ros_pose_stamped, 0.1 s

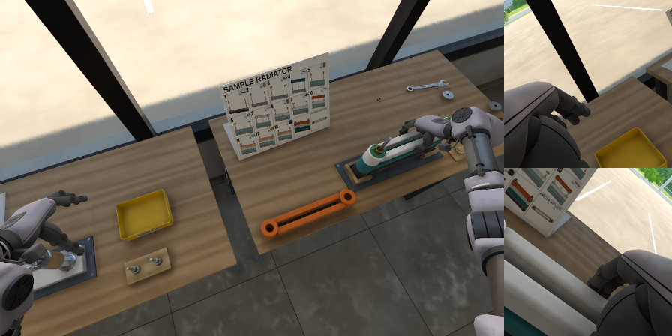R 490 -679 149, 0 0 -100, 100 9 0, 55, tips 15 11 124, 24 81 125, 5 81 126, -12 41 56, -28 39 51. L 450 311 336, 0 -20 -98, -100 0 0, 96, tips 15 12 123, 26 -105 124, 5 -106 125, -16 -106 122, -40 -102 103. Base. Head -17 64. Camera 219 -18 874, 42 -13 -90, -30 -96 0
right_pose: {position: {x: 0.4898, y: -0.6793, z: 0.1494}, orientation: {x: 0.673, y: 0.739, z: 0.001, w: 0.001}}
right_gripper: {position: 0.0546}
right_thumb: {thumb_x: 0.0148, thumb_y: 0.0115, thumb_z: 0.1243}
right_index: {index_x: 0.0236, index_y: 0.0811, index_z: 0.1253}
right_middle: {middle_x: 0.0050, middle_y: 0.0811, middle_z: 0.1258}
right_ring: {ring_x: -0.0116, ring_y: 0.0414, ring_z: 0.0557}
right_little: {little_x: -0.0276, little_y: 0.0395, little_z: 0.0510}
left_pose: {position: {x: 0.4498, y: 0.3107, z: 0.3358}, orientation: {x: 0.704, y: -0.703, z: 0.071, w: 0.069}}
left_gripper: {position: 0.0960}
left_thumb: {thumb_x: 0.0150, thumb_y: 0.0120, thumb_z: 0.1231}
left_index: {index_x: 0.0259, index_y: -0.1054, index_z: 0.1244}
left_middle: {middle_x: 0.0050, middle_y: -0.1062, middle_z: 0.1253}
left_ring: {ring_x: -0.0161, ring_y: -0.1063, ring_z: 0.1217}
left_little: {little_x: -0.0397, little_y: -0.1020, little_z: 0.1032}
base: {forward: 0.0000, left: 0.0000, turn_left: 0.000}
head: {pan: -0.300, tilt: 1.120}

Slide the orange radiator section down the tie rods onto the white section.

right_pose: {position: {x: 0.4898, y: -0.6788, z: 0.1493}, orientation: {x: 0.673, y: 0.739, z: 0.001, w: 0.001}}
right_gripper: {position: 0.0610}
right_thumb: {thumb_x: 0.0148, thumb_y: 0.0075, thumb_z: 0.1243}
right_index: {index_x: 0.0236, index_y: 0.0861, index_z: 0.1253}
right_middle: {middle_x: 0.0050, middle_y: 0.0861, middle_z: 0.1258}
right_ring: {ring_x: -0.0116, ring_y: 0.0414, ring_z: 0.0567}
right_little: {little_x: -0.0274, little_y: 0.0396, little_z: 0.0509}
left_pose: {position: {x: 0.4498, y: 0.3107, z: 0.3357}, orientation: {x: 0.704, y: -0.703, z: 0.071, w: 0.069}}
base: {forward: -0.0002, left: -0.0001, turn_left: 0.000}
head: {pan: -0.298, tilt: 1.120}
